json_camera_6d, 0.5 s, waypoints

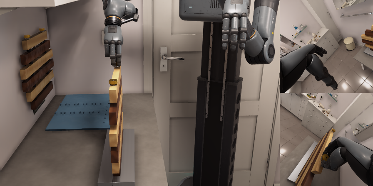R -87 -122 1172, 1 94 33, -2 33 -94, 21, tips 17 27 124, 25 65 125, 6 65 125, -13 40 67. L 265 -154 918, 2 94 33, 23 -32 92, 96, tips 17 13 122, 29 -106 123, 6 -107 125, -18 -107 121. Camera 627, -2 -94 -33
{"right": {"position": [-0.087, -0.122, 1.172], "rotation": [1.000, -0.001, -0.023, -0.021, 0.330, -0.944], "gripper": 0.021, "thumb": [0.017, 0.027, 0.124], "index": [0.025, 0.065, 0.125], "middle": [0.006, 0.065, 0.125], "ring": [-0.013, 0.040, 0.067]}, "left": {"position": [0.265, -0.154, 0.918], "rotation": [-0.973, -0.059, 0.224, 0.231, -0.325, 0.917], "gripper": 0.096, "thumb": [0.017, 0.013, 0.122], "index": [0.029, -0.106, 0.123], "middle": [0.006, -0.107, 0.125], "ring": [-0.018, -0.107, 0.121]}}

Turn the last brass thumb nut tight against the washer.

{"right": {"position": [-0.087, -0.121, 1.171], "rotation": [0.930, 0.107, -0.351, -0.367, 0.311, -0.877], "gripper": 0.004, "thumb": [0.017, 0.039, 0.121], "index": [0.024, 0.058, 0.123], "middle": [0.006, 0.059, 0.122], "ring": [-0.013, 0.040, 0.062]}, "left": {"position": [0.265, -0.154, 0.919], "rotation": [-0.973, -0.059, 0.224, 0.230, -0.325, 0.917], "gripper": 0.096, "thumb": [0.017, 0.013, 0.122], "index": [0.029, -0.106, 0.123], "middle": [0.006, -0.107, 0.125], "ring": [-0.018, -0.107, 0.121]}}
